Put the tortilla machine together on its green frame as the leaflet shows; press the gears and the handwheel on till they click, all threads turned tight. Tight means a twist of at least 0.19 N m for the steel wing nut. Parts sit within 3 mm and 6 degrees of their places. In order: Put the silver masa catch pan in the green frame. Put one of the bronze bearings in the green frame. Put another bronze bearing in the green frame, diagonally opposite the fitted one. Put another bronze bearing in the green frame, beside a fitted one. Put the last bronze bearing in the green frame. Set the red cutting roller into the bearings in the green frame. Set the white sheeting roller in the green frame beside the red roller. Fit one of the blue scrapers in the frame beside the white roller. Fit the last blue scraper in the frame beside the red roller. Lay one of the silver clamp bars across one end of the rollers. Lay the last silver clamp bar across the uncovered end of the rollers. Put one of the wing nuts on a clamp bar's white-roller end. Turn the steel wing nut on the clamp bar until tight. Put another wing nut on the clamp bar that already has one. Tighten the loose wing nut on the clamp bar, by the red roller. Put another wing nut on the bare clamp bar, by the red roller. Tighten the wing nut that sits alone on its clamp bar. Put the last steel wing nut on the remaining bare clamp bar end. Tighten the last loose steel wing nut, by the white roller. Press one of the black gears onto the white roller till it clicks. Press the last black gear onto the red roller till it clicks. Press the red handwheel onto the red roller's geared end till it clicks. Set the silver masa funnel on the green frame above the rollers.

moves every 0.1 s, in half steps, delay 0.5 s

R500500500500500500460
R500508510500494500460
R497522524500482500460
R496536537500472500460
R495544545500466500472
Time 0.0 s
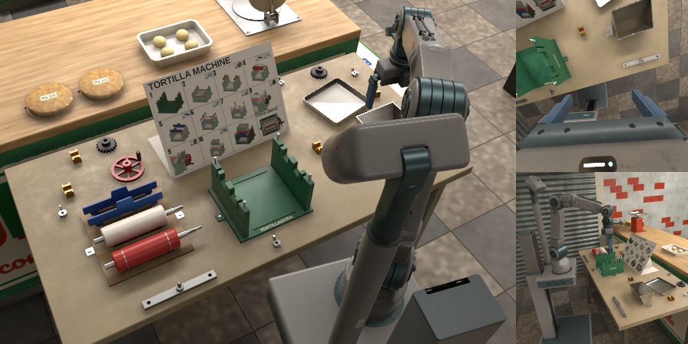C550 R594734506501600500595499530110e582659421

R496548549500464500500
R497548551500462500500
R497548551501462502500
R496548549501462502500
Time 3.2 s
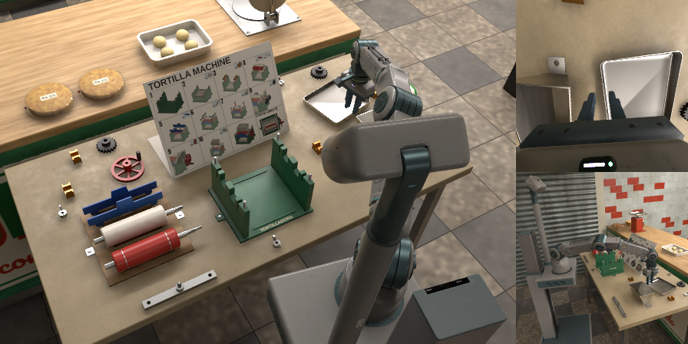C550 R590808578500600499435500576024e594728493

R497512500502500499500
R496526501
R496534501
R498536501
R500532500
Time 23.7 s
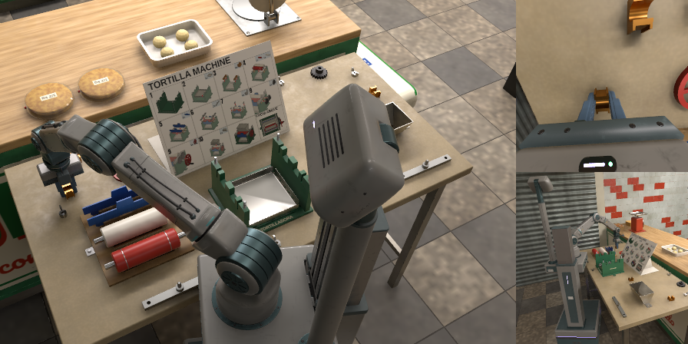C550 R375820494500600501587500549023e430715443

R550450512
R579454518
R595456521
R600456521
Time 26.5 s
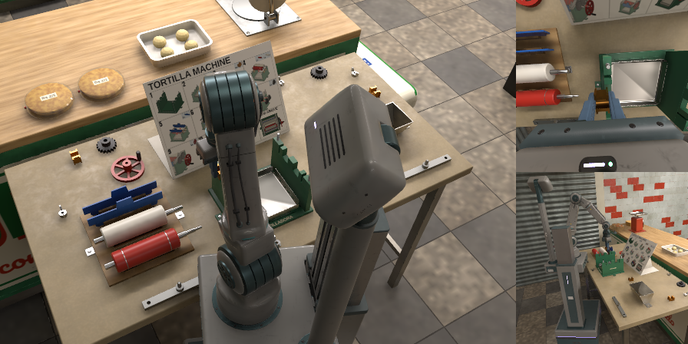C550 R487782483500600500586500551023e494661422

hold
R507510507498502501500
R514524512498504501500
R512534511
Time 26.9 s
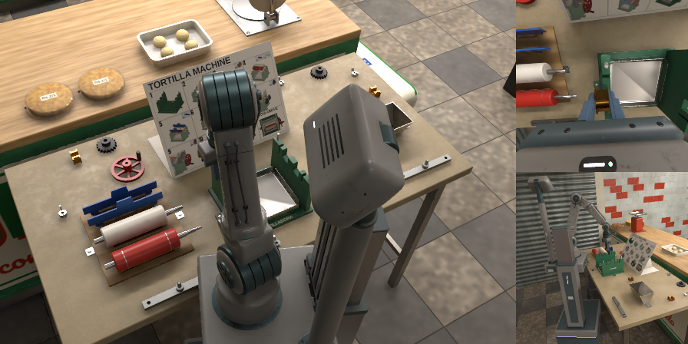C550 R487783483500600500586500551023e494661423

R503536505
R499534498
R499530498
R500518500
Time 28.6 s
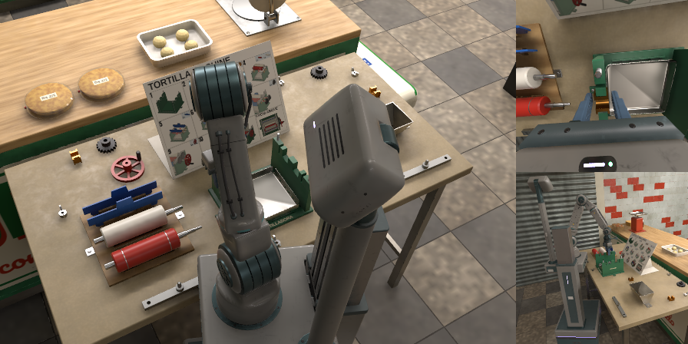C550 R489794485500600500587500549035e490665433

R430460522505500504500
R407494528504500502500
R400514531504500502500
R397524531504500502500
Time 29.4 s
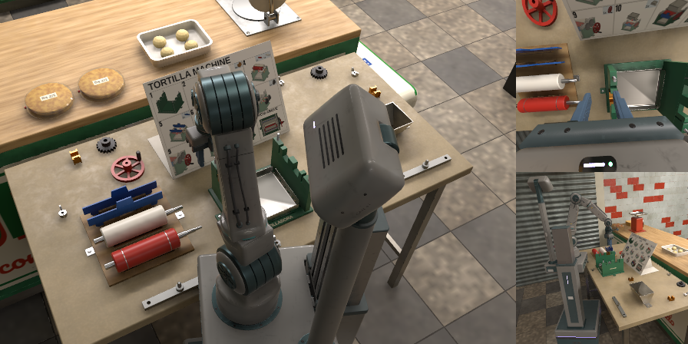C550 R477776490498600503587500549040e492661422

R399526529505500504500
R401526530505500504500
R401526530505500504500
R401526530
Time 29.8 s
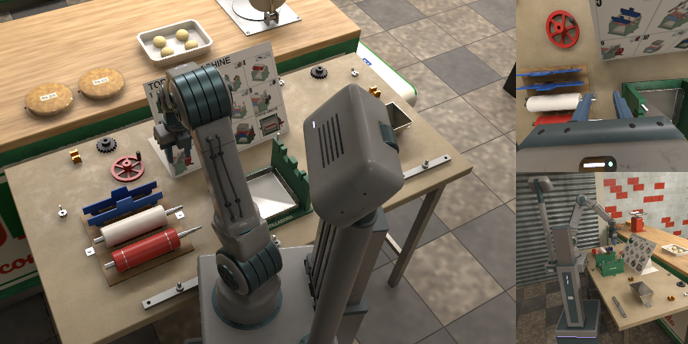C550 R455781497497600506587500549040e480666431

R401526530504500502500
R400526531505500504500
R400526531505500504500
R401526530505500504500
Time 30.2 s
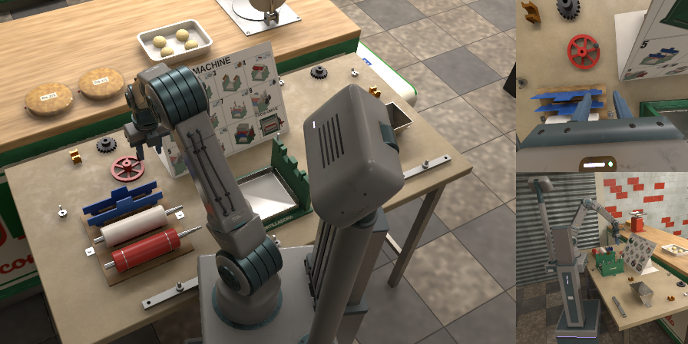C550 R434787504495599509587500549040e468674438

R401528530505500504500
R401528530505500504500
R401530530505500504500
R409534530
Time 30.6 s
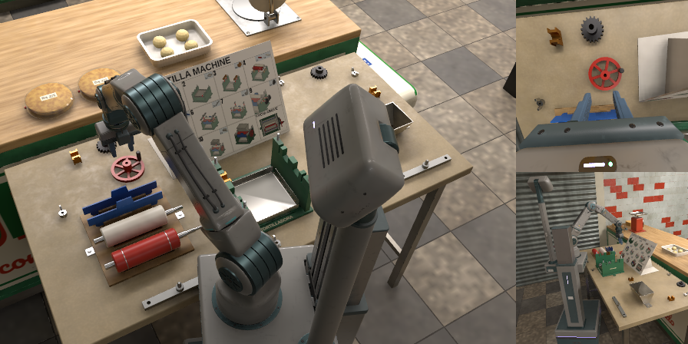C550 R416792510494599511587500549040e456685443

R419540527505500504500
R447542518
R472536509
R491520504
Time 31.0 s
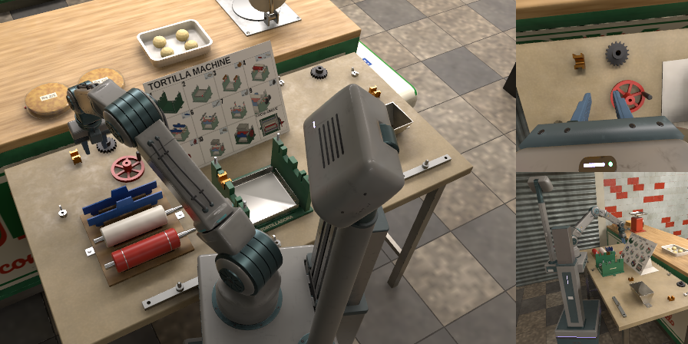C550 R392798518492599515587500549040e444699448

R498506501501500502500
hold
hold
hold
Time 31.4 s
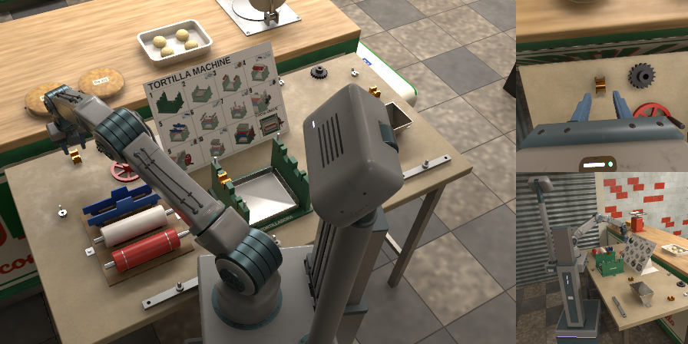C550 R375806524491598517587500549040e435717452

R501514504
R499528508
R498536511
R497534510
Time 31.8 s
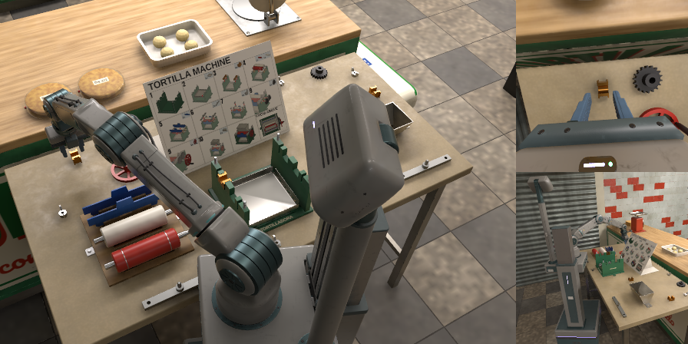C550 R374809524490598518587500549040e435719453

R499530506
R499524506
R500514503
hold
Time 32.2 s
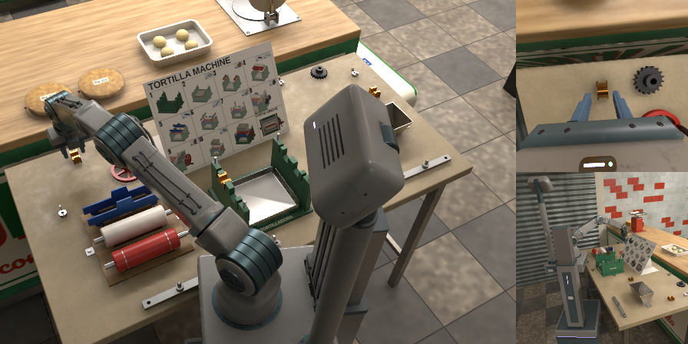C550 R374812525490598518587500549040e434721454

hold
R500500500501500502460
hold
hold
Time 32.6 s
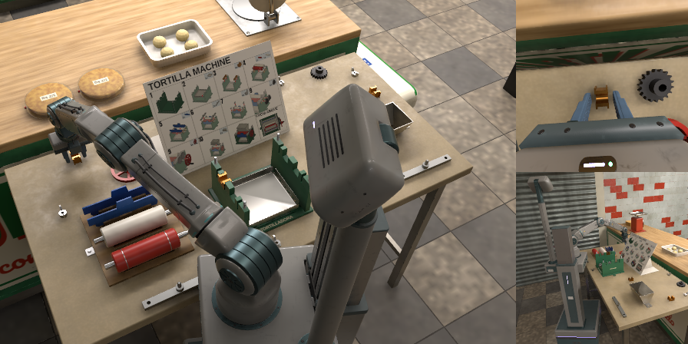C550 R374818526490598518587500549040e434727456

hold
hold
hold
R500478500
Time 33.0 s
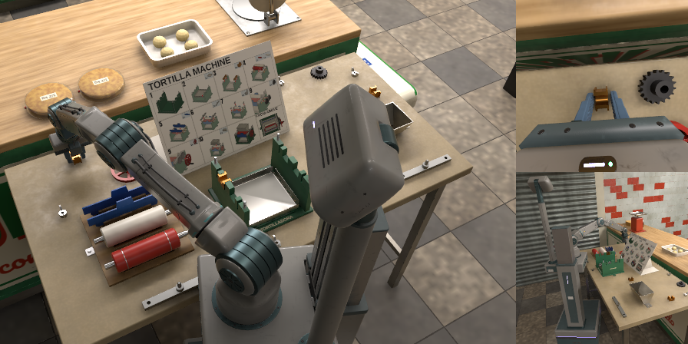C550 R374819527489598519587500549023e434727456

R500452500
R500420500
R507404500
R531406495
R562420491
R588444487
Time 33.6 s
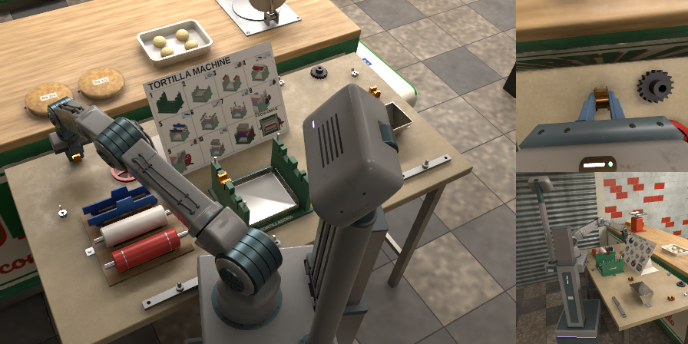C550 R373816527489598519587500549023e434726456

R602464485
R608478483500500497500
R608482483
R608484483
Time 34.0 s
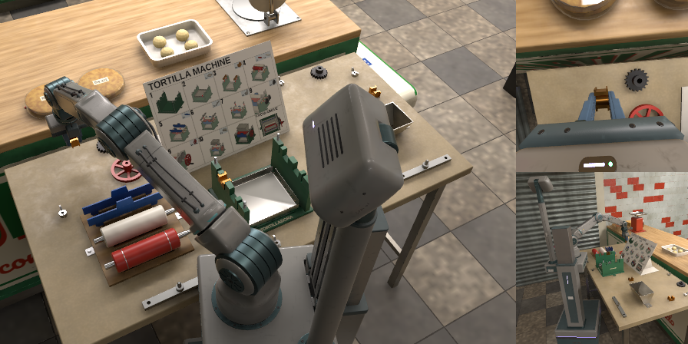C550 R378798526489598519587501549023e437714453

R608482483
R608482483
R608482483
R609484485
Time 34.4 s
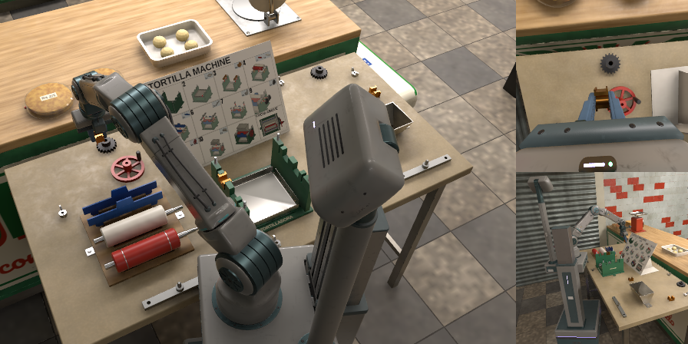C550 R399790522489598519587500549023e448694448

R609484485
R608484483
R608482483
R609482485
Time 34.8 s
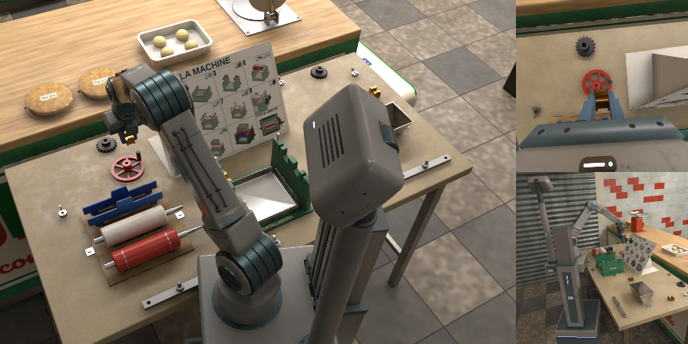C550 R422787518489598519587500549023e461681444

R609484485
R608484483
R608484483
R608484483
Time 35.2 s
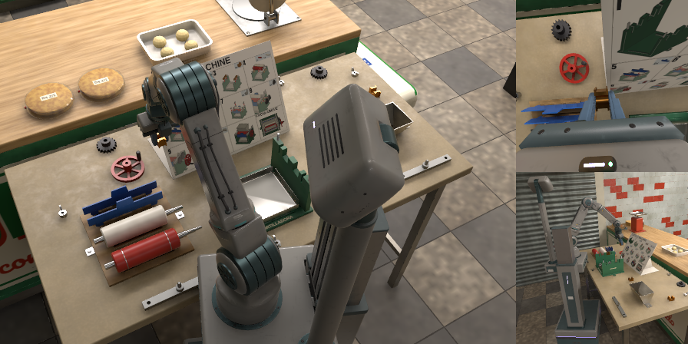C550 R445784514489598519587500549023e474672440

R607484486
R609484485
R608484483
R608482483
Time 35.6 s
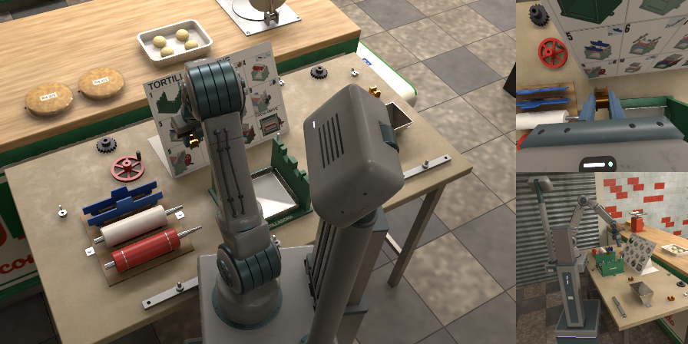C550 R468780510489598519587500549023e487666435

R608484483
R609484485
R609484485
R609486485
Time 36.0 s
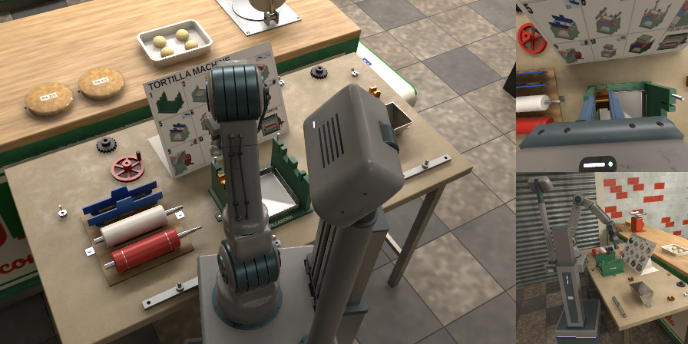C550 R491777506489598519587500549023e497663429

R606496484
R597518486
R582540489
R549548493
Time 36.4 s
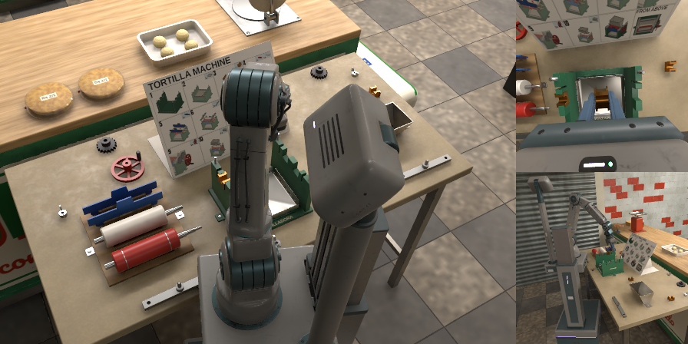C550 R514774501489598519587500549023e504661425

R519542496
R502524499
hold
R500500500
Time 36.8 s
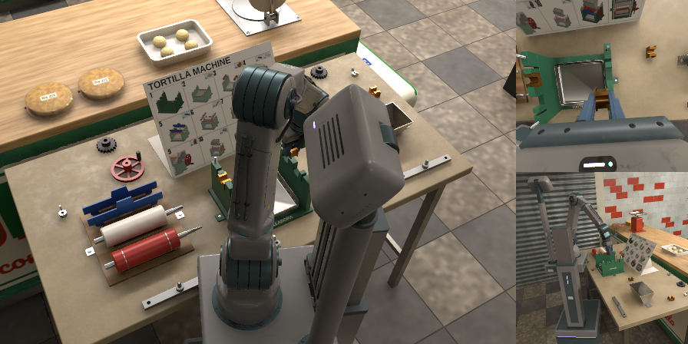C550 R536775498489598519587500549023e510661427

hold
hold
R499512498
R499526496498502501500
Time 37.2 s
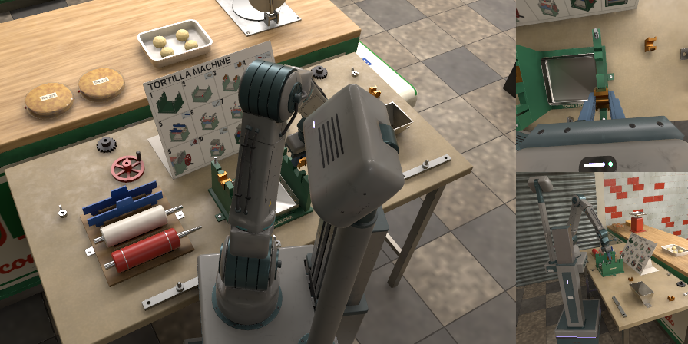C550 R540783497490598519587500549023e512664433

R499534496
R499534498
R499530498
R500526500
R500516500
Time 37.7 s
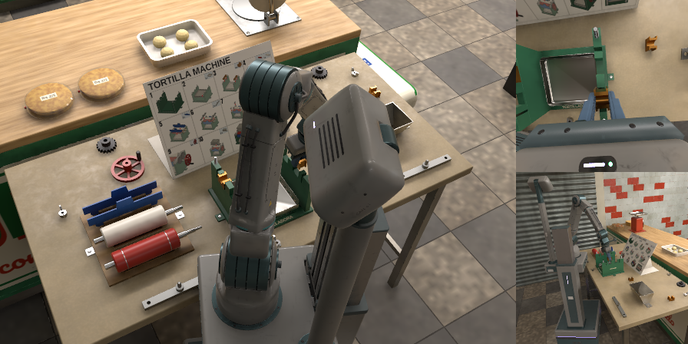C550 R540784497490598519587500549023e513664434

hold
hold
R499502498500500500512
hold
